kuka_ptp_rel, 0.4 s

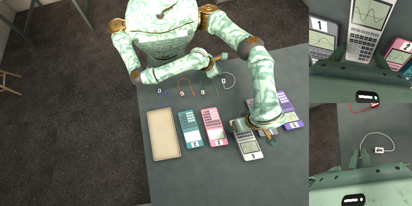R joints 110 -15 -73 85 -122 77 156, 462 282 796, -9 67 -73, 99 14 1, 11. L joints 133 25 -101 40 142 -119 63, 762 311 797, 0 1 -100, 15 -99 -1, 80. Torso joints 30. Camera 883 18 1481, -37 -12 -92, 4 99 -14

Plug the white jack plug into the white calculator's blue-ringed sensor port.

R: PTP_REL {A1 0.15, A2 0.15, A3 0.75, A4 0.03, A5 0.82, A6 -0.08, A7 -1.34}
R: GRIP(0.3)
L: PTP_REL {A1 0.41, A2 0.37, A3 -0.04, A4 0.74, A5 0.32, A6 -0.36, A7 0.57}
L: GRIP(59.5)
